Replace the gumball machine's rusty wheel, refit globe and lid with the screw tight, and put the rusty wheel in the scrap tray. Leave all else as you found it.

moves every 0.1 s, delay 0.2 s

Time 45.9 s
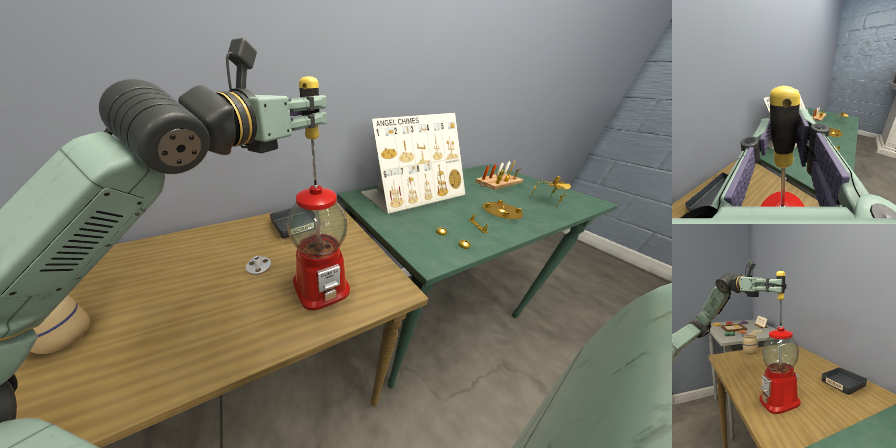C533 R487512364550502587587499450031e403566263

R501503499497479501500
R501502499497481501500
R501499499497491500500
R500495500498503500500
R498494499498513500500
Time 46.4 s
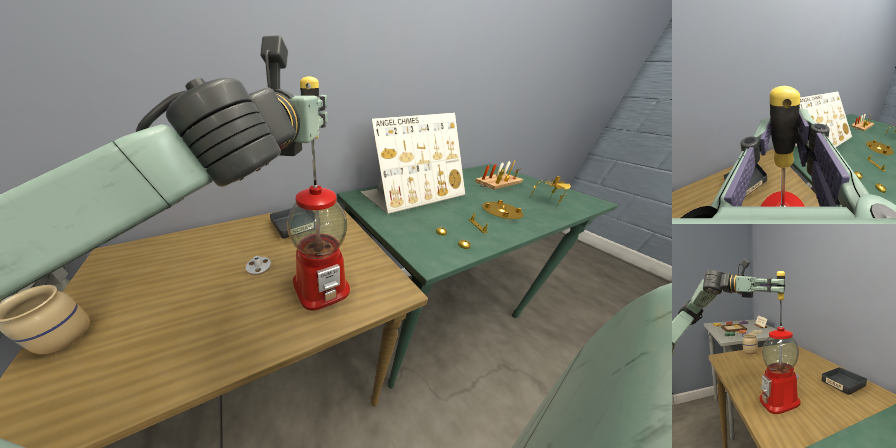C533 R487512364516502599599499484031e408546258

R498495499499518500500
R499498500500520500500
R499500501501521500500
R498500501501520500500
R498500501500520500500
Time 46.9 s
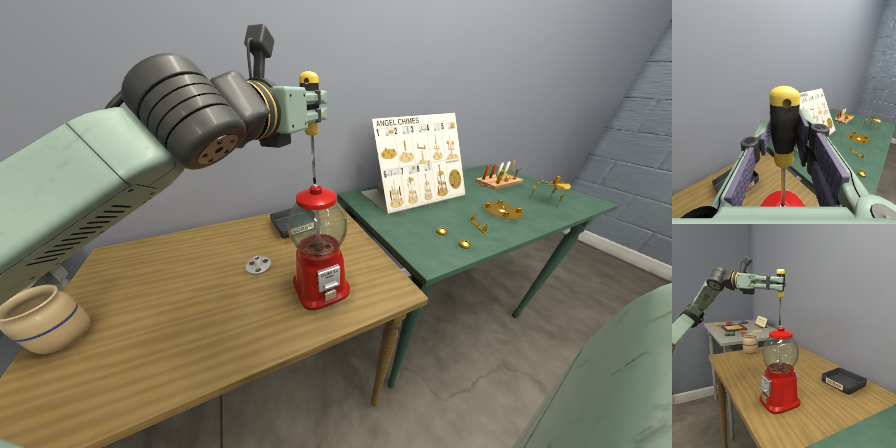C533 R487510364536505593593499464031e405554258

R499500501500521500500
R500501501500521500500
R500500501500520500500
R500500501500520500500
R500500501500520500500
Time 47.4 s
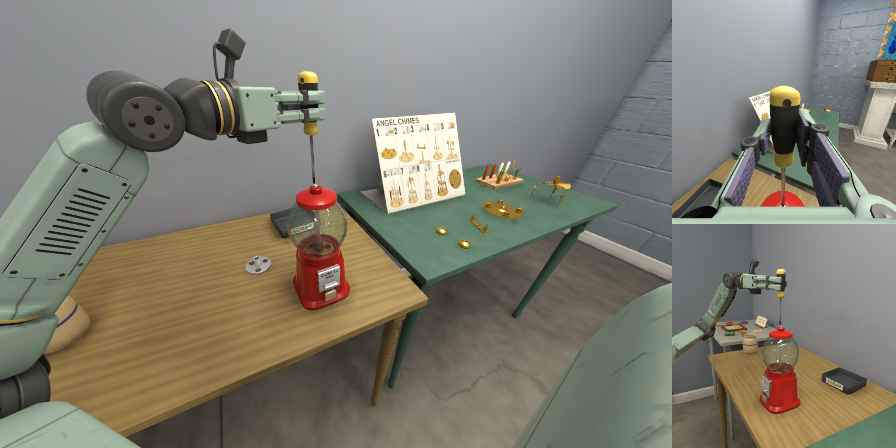C533 R486510364568504573573499432031e405573272

R500500502501520500500
R500500502501520500500
R500500502500520500500
R500500501500520500500
R500500501500520500500
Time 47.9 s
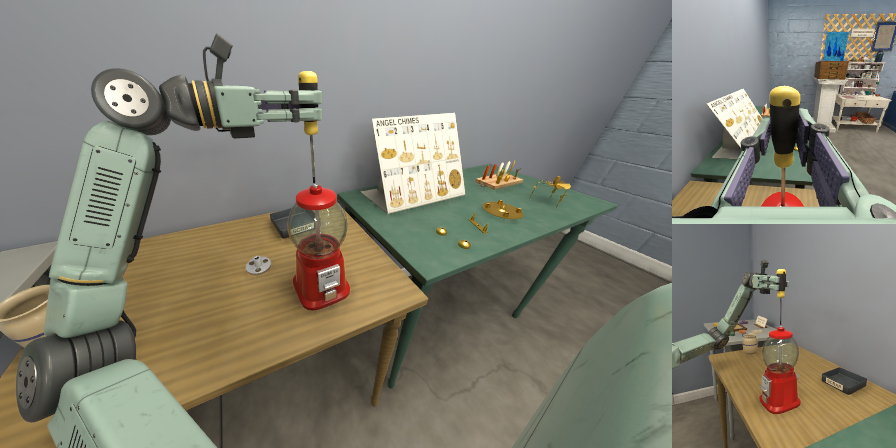C533 R486510365590504543543499410031e413582291

R501500502500520501500
R501500501500520501500
R501500501500519500500
R501500501500519500500
R501501501500517500500
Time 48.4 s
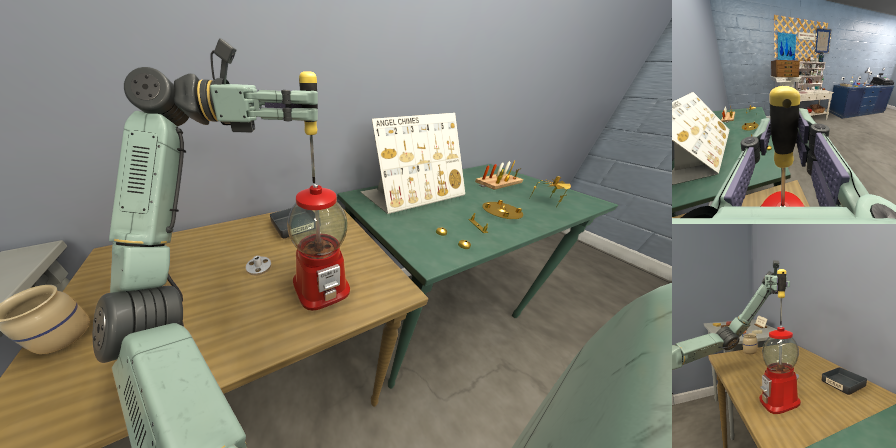C533 R486510366600505507507499400031e424578305

R502501501500513500500
R501501500500507500500
hold
R500500500
hold
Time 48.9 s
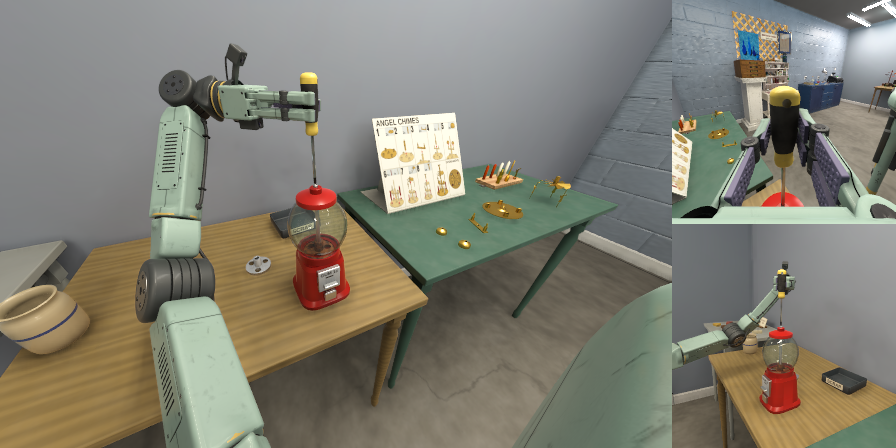C533 R486510366598504481481499402031e434571314

hold
R500503500
R500507500500498499500
R499506500500491499500
R499503499500484500500
R499503500499481501500
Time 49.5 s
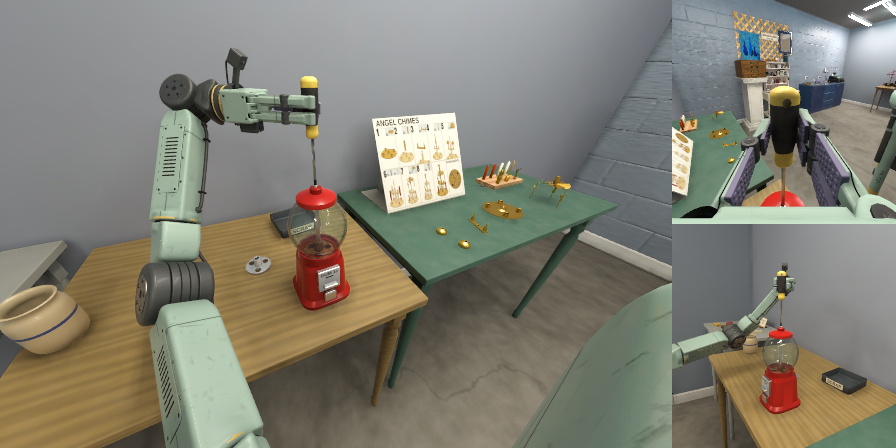C533 R486512366599503484484500401031e433573314

R499503500499480501500
R499503500499479501500
R499503499499479501500
R500503499499480501500
R500503499499480501500e482504474
